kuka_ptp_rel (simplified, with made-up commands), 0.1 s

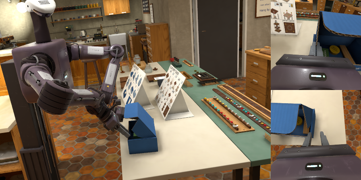R joints 77 60 -112 134 -36 -56 127, 408 -140 133, 59 12 -80, 18 -98 -1, 30. L joints 84 15 -144 114 -30 -95 172, 450 106 102, 94 1 -35, 1 -100 0, 2. Torso joints 860. Base. Camera 525 -1221 687, -4 95 -30, 99 1 -11

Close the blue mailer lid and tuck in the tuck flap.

R: PTP_REL {A1 3.35, A2 4.40, A3 1.68, A4 -0.17, A5 -3.59, A6 10.29, A7 -5.07}
R: GRIP(70.0)
L: PTP_REL {A1 0.03, A2 -0.01, A3 -0.03, A4 -0.02, A5 0.00, A6 0.05, A7 0.04}
L: GRIP(0.4)
